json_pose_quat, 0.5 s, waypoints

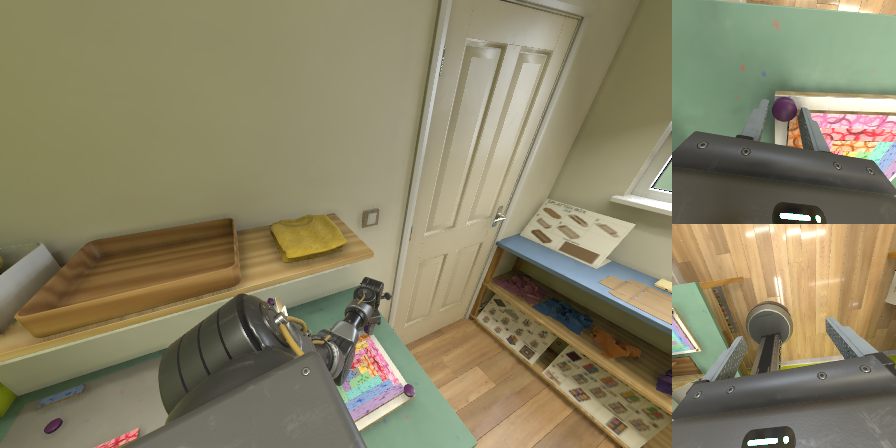R 459 -278 454, 0 0 -100, 0 -100 0, 110. L 507 551 46, 0 0 -100, -26 -97 0, 42. Base. Head 61 28. Camera 95 80 849, 43 77 -47, 87 -49 0
{"right": {"position": [0.459, -0.278, 0.454], "rotation": [0.000, 1.000, 0.000, 0.000], "gripper": 0.110}, "left": {"position": [0.507, 0.551, 0.046], "rotation": [0.000, 0.991, -0.131, 0.001], "gripper": 0.042}, "base": [0.000, 0.000, 0.000], "head": [1.063, 0.489]}

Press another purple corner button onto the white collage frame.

{"right": {"position": [0.458, -0.279, 0.454]}, "left": {"position": [0.508, 0.543, 0.058], "rotation": [-0.001, 0.991, -0.131, 0.001], "gripper": 0.043}, "head": [1.061, 0.490]}
